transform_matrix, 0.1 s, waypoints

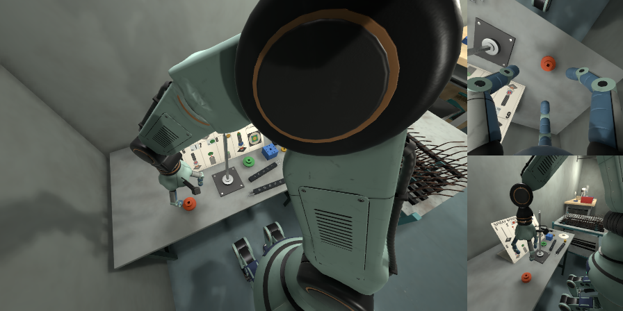R 318 242 187, -1 -1 -100, 4 100 -1, 82, tips 0 -55 147, 40 23 147, -40 23 147. Base. Camera 42 181 728, 51 -23 -83, -41 -91 0
matrix: -0.999 0.043 -0.007 0.318 0.043 0.999 -0.010 0.242 0.006 -0.010 -1.000 0.187; gripper: 0.082; thumb: 0.000 -0.055 0.147; index: 0.040 0.023 0.147; middle: -0.040 0.023 0.147
base: 0.000 0.000 0.000

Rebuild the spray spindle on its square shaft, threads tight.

matrix: -1.000 0.000 0.000 0.329 0.000 1.000 0.000 0.258 0.000 0.000 -1.000 0.086; gripper: 0.057; thumb: 0.000 -0.038 0.147; index: 0.030 0.017 0.147; middle: -0.030 0.017 0.147
base: 0.001 0.001 -0.001
